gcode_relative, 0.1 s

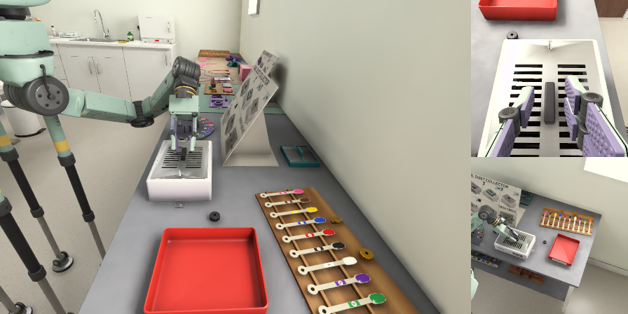R 642 -24 103, 13 -70 -71, -98 -18 -1, 34. Base. Camera 830 -598 415, -6 86 -50, 99 10 5

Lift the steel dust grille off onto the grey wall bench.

G91 G1 X0.0 Y0.0 Z0.0 A0.0 B0.0 C0.0 S0.4
